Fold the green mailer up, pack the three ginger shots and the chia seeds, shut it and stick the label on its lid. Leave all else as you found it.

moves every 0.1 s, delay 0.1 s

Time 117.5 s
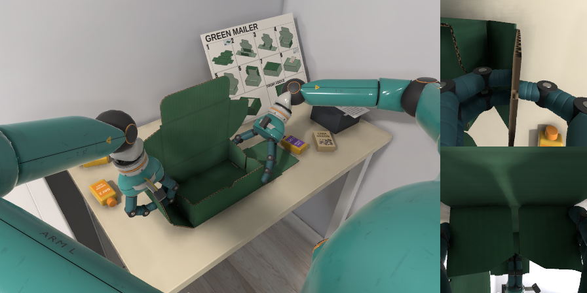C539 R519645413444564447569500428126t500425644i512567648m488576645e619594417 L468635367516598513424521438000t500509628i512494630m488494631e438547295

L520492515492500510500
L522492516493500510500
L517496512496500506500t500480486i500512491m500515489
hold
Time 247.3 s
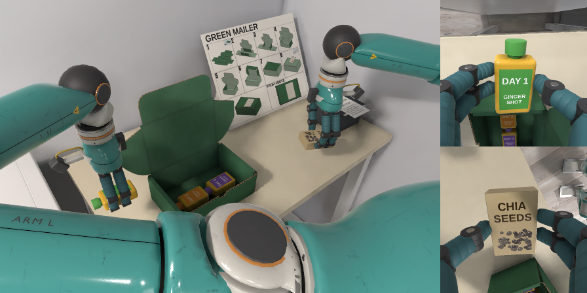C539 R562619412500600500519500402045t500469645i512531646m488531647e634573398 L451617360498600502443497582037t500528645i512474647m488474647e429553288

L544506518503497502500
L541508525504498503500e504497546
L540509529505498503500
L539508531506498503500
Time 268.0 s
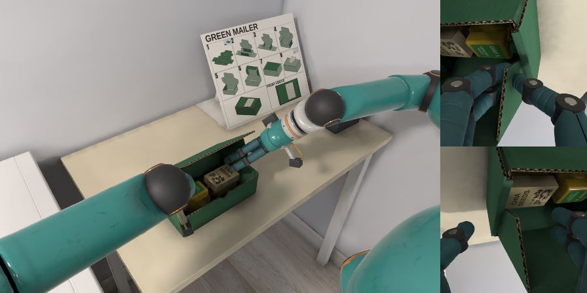C539 R516626400439575525443480420084t500448645i512549647m488549647e621588413 L475625368490575566409520464000t500506644i512491648m488493646e438570270

hold
Rm500501500
Lt500485493i500522488
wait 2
R505493495
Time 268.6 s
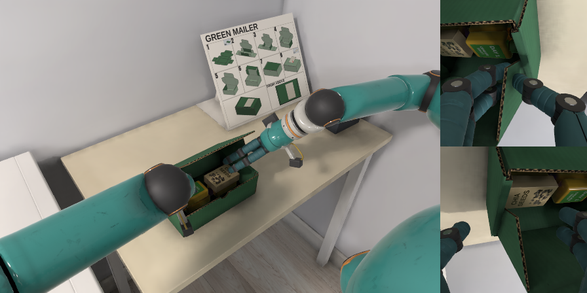C539 R516626400439575525443480420096t500443645i512556647m488556646e620588413 L476625368490575566409520464000t500506644i512491648m488493646e438570270

R511482488499499499500
R516479489498499497500
R520483496496498495500 Li500523487m500515493
R524489506494497493500
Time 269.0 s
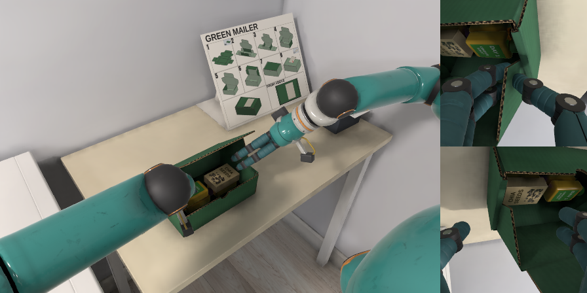C539 R521619396441577523444480420096t500443645i512556647m488556646e623584413 L475625368490575566409520464000t500506644i512491648m488493646e438570270

R527494515493497491500
R528496519492497490500e525479493
R529496520492496489500e521479492
R519493515497493491500e509488496
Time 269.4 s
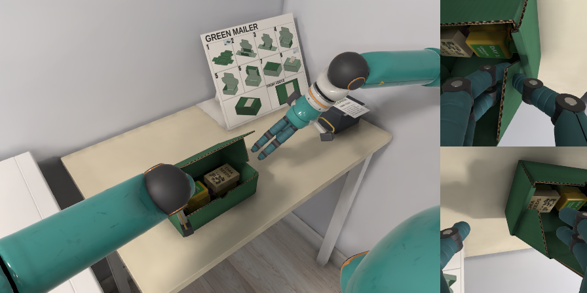C539 R533617402451586511444479419096t500443645i512556647m488556646e633575411 L476625368490575566409520464000t500506644i512491648m488493646e437570270

R505489508503489493500e495492501
R498489503507486493500e487499505
R496484503509484494500e485497505
R497488502508484493500e485498505
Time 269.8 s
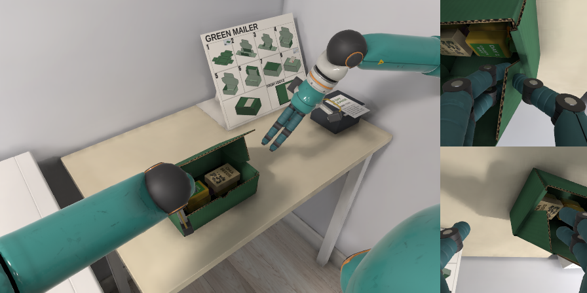C539 R536612405459591509458489410096t500443645i512556647m488556646e633571410 L476625368490575566409520464000t500506644i512492647m488493646e438569270

R496485503508485494500e485495504
R496486503509485494500e487492503
R497488503508485494500e487495503
R497486503508485494500e486496503
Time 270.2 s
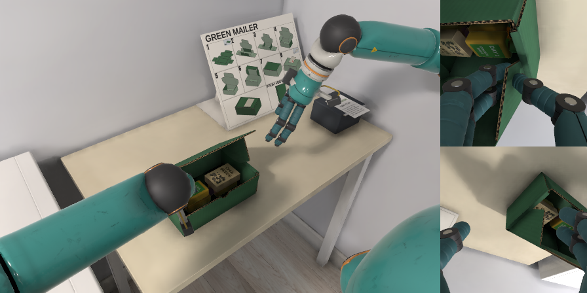C539 R535606407465593511480505402096t500443645i512556647m488556646e627569412 L476625368490575566409520464000t500506644i512492647m488493646e438570270

R496487503508485494500e486496503
R496486503509485494500e487493502 Lt500486494i500523486
R497487502509485494500
R497486503508485495500
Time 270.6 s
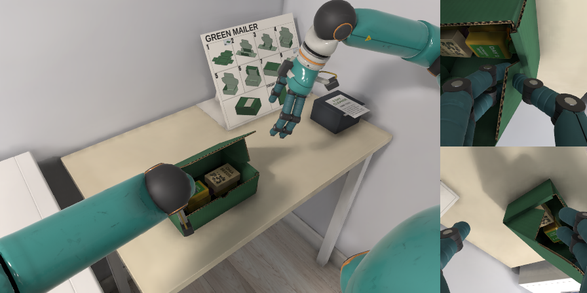C539 R533601408470594515501516401096t500443645i512556647m488556646e621567413 L476625368490575566409520464000t500506644i512492647m488493646e438570270

R497488502508485494500
R496486503508485494500
R496486503508485494500
R497487502508485494500
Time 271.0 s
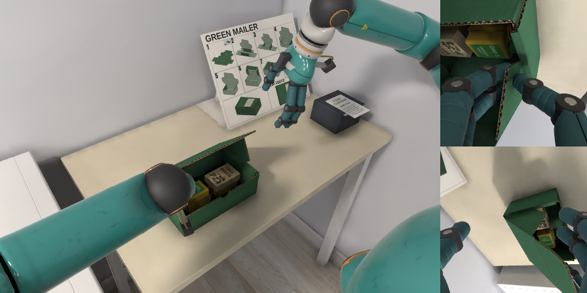C539 R532594409474594521528528408096t500443645i512556647m488556646e616564413 L476625368490575566409520464000t500506644i512492647m488493646e438570270

R497487502509485494500
R495487502509485495500
R493487501508485495500
R484490495506489496500
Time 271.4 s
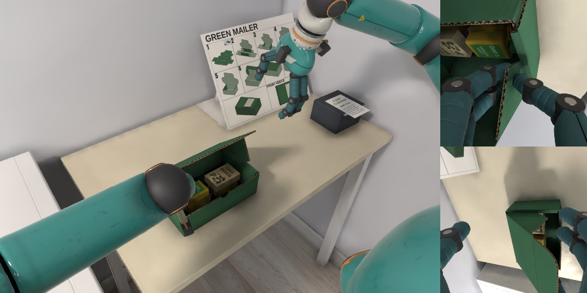C539 R530588410476593527551536422096t500443645i512556647m488556646e612561413 L476625368490575566409520464000t500506644i512492647m488493646e438570270

R472493487503495497500e469486498
R462495480501498499500e461483495
R456496477e455488493
R455500476e453491490 Li500524485e500501501
